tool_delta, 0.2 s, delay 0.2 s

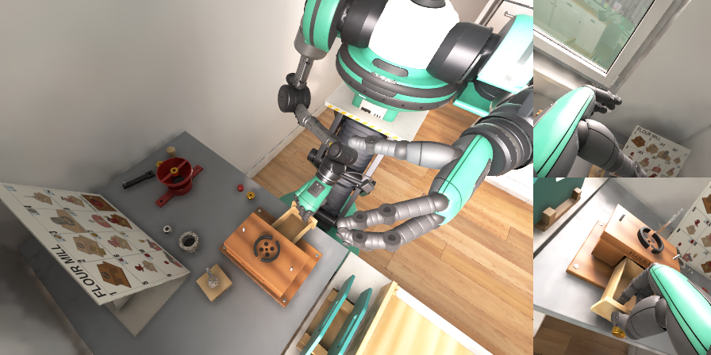R 163 714 353, 0 100 -5, -73 -3 -69, 1, tips 15 36 124, 16 59 125, 7 46 63, -10 43 56, -22 41 51. L 111 240 165, -90 35 25, 25 -4 97, 96, tips 15 12 123, 21 -106 124, 4 -106 125, -13 -107 122, -28 -104 102. Base. Camera 775, 4 82 57, 100 -5 0

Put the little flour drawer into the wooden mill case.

R508506500500500500499t503525489i505475489m500499500r500499500l500500501 L500500500 B500500500
